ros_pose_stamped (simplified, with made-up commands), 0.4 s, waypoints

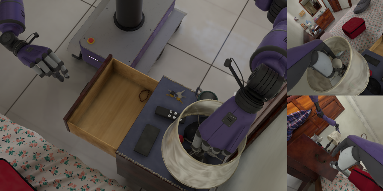R 709 14 147, 17 85 -51, -1 51 86, 13, tips 26 54 218, 37 110 219, 3 76 130, -17 70 116, -37 69 104. L 814 788 579, 0 0 -100, -96 27 0, 36, tips 26 -40 218, 26 -126 219, 11 -78 110, -17 -74 98, -39 -73 89. Camera 1349 753 1901, -39 -17 -90, -49 87 5
right_pose: {position: {x: 0.7087, y: 0.0145, z: 0.1472}, orientation: {x: 0.040, y: 0.867, z: 0.491, w: 0.077}}
right_gripper: {position: 0.0128}
right_thumb: {thumb_x: 0.0261, thumb_y: 0.0540, thumb_z: 0.2176}
right_index: {index_x: 0.0367, index_y: 0.1096, index_z: 0.2194}
right_middle: {middle_x: 0.0033, middle_y: 0.0764, middle_z: 0.1302}
right_ring: {ring_x: -0.0173, ring_y: 0.0704, ring_z: 0.1160}
right_little: {little_x: -0.0371, little_y: 0.0686, little_z: 0.1042}
left_pose: {position: {x: 0.8140, y: 0.7876, z: 0.5790}, orientation: {x: -0.603, y: 0.798, z: 0.000, w: 0.003}}
left_gripper: {position: 0.0359}
left_thumb: {thumb_x: 0.0260, thumb_y: -0.0400, thumb_z: 0.2179}
left_index: {index_x: 0.0264, index_y: -0.1260, index_z: 0.2194}
left_middle: {middle_x: 0.0110, middle_y: -0.0783, middle_z: 0.1104}
left_ring: {ring_x: -0.0174, ring_y: -0.0742, ring_z: 0.0984}
left_little: {little_x: -0.0388, little_y: -0.0729, little_z: 0.0894}

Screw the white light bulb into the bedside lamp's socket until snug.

right_pose: {position: {x: 0.7087, y: 0.0145, z: 0.1474}, orientation: {x: 0.040, y: 0.867, z: 0.491, w: 0.077}}
right_gripper: {position: 0.0132}
right_thumb: {thumb_x: 0.0262, thumb_y: 0.0542, thumb_z: 0.2176}
right_index: {index_x: 0.0362, index_y: 0.1106, index_z: 0.2195}
right_middle: {middle_x: 0.0029, middle_y: 0.0762, middle_z: 0.1297}
right_ring: {ring_x: -0.0173, ring_y: 0.0703, ring_z: 0.1160}
right_little: {little_x: -0.0366, little_y: 0.0687, little_z: 0.1043}
left_pose: {position: {x: 0.8134, y: 0.7873, z: 0.5789}, orientation: {x: -0.741, y: 0.672, z: 0.001, w: -0.001}}
left_gripper: {position: 0.0411}
left_thumb: {thumb_x: 0.0260, thumb_y: -0.0350, thumb_z: 0.2180}
left_index: {index_x: 0.0264, index_y: -0.1290, index_z: 0.2194}
left_middle: {middle_x: 0.0110, middle_y: -0.0767, middle_z: 0.1285}
left_ring: {ring_x: -0.0173, ring_y: -0.0706, ring_z: 0.1124}
left_little: {little_x: -0.0377, little_y: -0.0686, little_z: 0.1011}
